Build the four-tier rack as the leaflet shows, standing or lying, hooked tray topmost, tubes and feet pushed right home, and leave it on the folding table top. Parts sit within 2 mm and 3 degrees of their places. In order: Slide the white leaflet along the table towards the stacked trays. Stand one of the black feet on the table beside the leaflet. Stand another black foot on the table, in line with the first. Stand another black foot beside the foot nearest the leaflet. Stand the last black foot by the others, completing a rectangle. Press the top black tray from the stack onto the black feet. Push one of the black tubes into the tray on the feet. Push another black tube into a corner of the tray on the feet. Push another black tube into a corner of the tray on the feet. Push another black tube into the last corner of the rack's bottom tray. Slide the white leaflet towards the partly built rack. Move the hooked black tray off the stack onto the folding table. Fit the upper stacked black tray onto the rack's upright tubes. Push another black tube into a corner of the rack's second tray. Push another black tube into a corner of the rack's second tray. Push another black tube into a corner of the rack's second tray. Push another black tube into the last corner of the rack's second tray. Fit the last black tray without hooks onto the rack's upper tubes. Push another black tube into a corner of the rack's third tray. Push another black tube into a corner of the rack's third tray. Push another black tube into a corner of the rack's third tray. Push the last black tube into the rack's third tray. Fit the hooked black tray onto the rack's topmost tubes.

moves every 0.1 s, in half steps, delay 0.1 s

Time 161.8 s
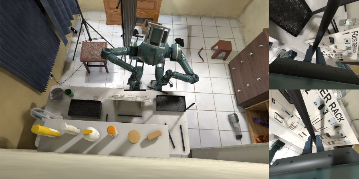C567 R495839392482586451444451434013e441776452 L560846396458582461424444466013e651833421

R549506503489508480500 L554494497481514487500
R566510504488508477500 L572492495476518485500
R577510504489508474500 L583492496476518485500
R580512505489508472500e534492468 L587492497476518485500
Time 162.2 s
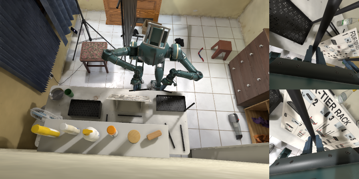C567 R507840392492583445432456441013e443776449 L573844395461579452416448484013e661831428

R580512505487508473500 L589494496476518485500
R582514505487508475500 L591492495475518483500
R583514504487508475500 L591492495475518483500
R583514504487508473500 L591494495476518485500
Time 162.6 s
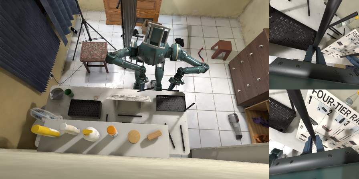C567 R525843393505578438421465450013e452775440 L593843394463573443409458505013e678827448

R583514504487508473500e559508455 L592496497476520485500
R583514504489510472500e565510455 L592496497475520483500
R582516505489510474500e567520455 L591498495475518483500
R580520505487508475500e570530456 L589500496476518485500e498438604
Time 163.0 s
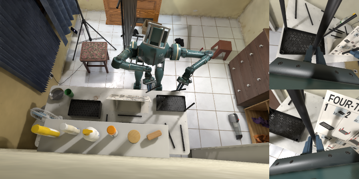C567 R544846394515570430412478459013e465777430 L613842393462566435407472525013e688814477

R577522504487508473500e570536458 L585502497476520485500e489450590
R575524503487508475500e570540462 L581506497476520485500e487464570
R564528504490508476500e565546468 L572514495476516485500
R554532503491508478500e559546474 L560518497479514486500
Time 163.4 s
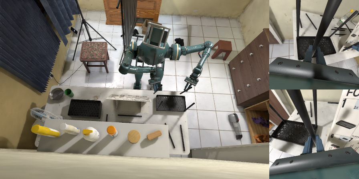C567 R561852394523560423406491466013e481785420 L632843392460558429410488541013e686802496

R534530501492504484500 L538520500484512489500
R517524501495502491500 L519520500489508493500
R504516501496502495500 L508516499494506496500
R500508500 L502510499
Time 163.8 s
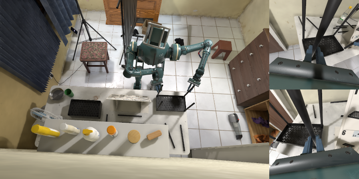C567 R567857394526553419405500469013e490794416 L640847391459553426412499548013e685802502

R500504500
hold
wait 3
R500502500 L500502500
R497506499 L500506500
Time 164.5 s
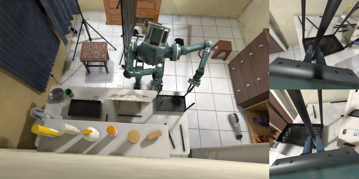C567 R567858394526553419405500470013e491795416 L640848391458553426413500549013e686803501

R497510499 L499510498
R497510499 L499510498
R500510500 L500508500
R500510500 L500508500
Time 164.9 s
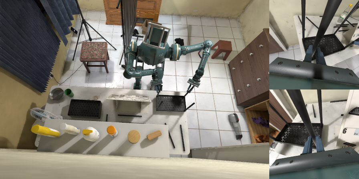C567 R567860394526553419405500470013e491796415 L640850391458553426413500549013e686803501

R500510500 L500510500
R500510500 L500512500
R500510500 L500512500
R500510500 L500510500
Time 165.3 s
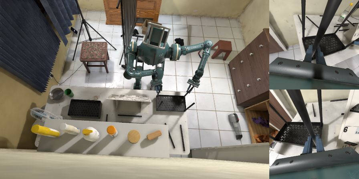C567 R567862394526553419405500470013e491798415 L640852391458553426413500549013e686803500

R500510500 L500510500
R500510500 L500510500
R500508500 L500508500
R501506502 L500506500
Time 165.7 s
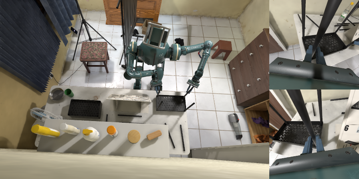C567 R567865394526553419405500470013e492800415 L640854391458553426413500549013e686803499

R501504502
hold
hold
R500502500502500499524 L500502500500500500524
hold
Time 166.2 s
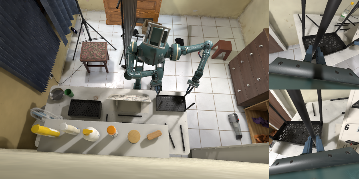C567 R567865394526552419405500470013e492800414 L640854391458553426413500549013e686803499

R499500498500500500500
R500500500
R500500500e507494502
hold
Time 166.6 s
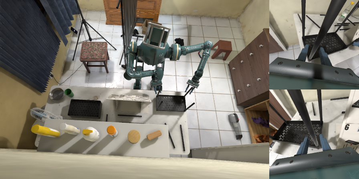C567 R567865394526553419405500470037e492800414 L640855391458553426413500549037e686803499

L500500500
hold
hold
hold
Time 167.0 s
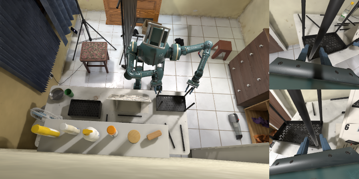C567 R567865394526553419405500470037e493800414 L640855391458553426413500549037e686803499

hold
hold
hold
R486494540 L521494537
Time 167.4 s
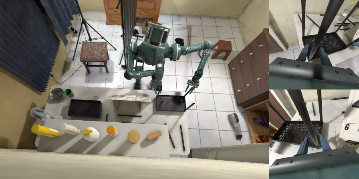C567 R567865394526553419405500470037e492800414 L640855391458553426413500549037e686803499

R474486574501498502500e503494501 L538484572
R466472564506496506500e481472506 L529462568500496500500
R463462529517492513507e451448518 L509446546502494499500
R458448493523488520500 L488424523504492499500
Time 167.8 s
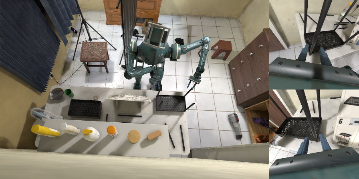C567 R562862406526555421405499468037e491797415 L645850402460553425412500548037e682803514

R454434469526486521500 L475406508504490499500
R453426454526484523500 L466400499502488499500
R455422447526484521500 L464400493502488499500
R459422444526484521500 L465400490502490499500
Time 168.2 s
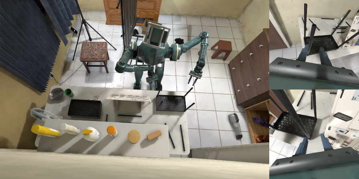C567 R552849400524572435410491458044e471782425 L641831405466555424409500541037e677792519

R458424442526484521500 L462400487500490500500
R460428442526484521500 L461400485500488500500e486446477
R460430443526484521500 L461402485500488500500e479440475
R462436449523486520500 L461410485500490500500e477444476
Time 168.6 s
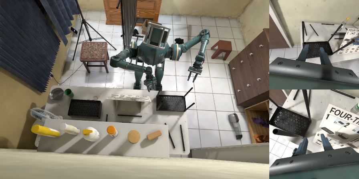C567 R543832388518586453417488445044e461777432 L633809403473556422406500533037e674781516

R469444457521486518500 L467420488501492502500e478452478
R479462469518488515500 L475436489501494502500e485466480
R488478483512492511500 L483454493500494500500e496482480
R494492494 L492476496
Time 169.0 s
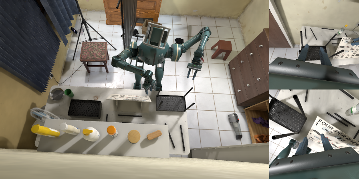C567 R536820378510595470425488435044e466775431 L625792400479558421403500526037e669770511

L497492499
hold
hold
hold
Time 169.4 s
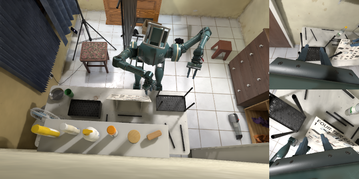C567 R535819378509596472426487434044e467775431 L624789400480558421403500525037e669770509

B503496500
B508490500
B513484500
B517479499
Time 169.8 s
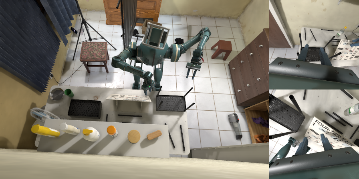C567 R532818376508595471426487434044e465775429 L621789398480557421403500525037e667770508

R499500498 B521474499
B524469500
B526467500
B527467500
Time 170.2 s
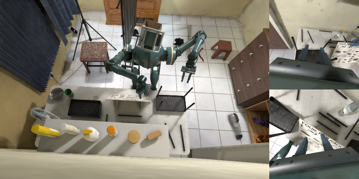C567 R519819366508596472426487434044e453775421 L608789389480557421403500525037e655770499

B527467499
B526468499
B524471500
B520475500
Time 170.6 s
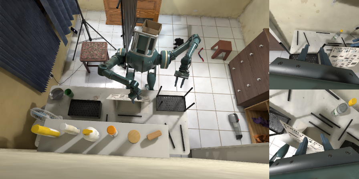C567 R504819355508596472426487434044e438775410 L593789377480557421403500525037e640770488

B516480500
B511486500
B506492500
hold
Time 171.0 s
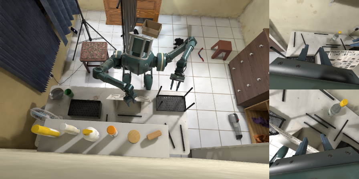C567 R496819349509596472426487434044e428775403 L585789371480558421403500525037e631770481

hold
hold
hold
hold
R501500502505492496500
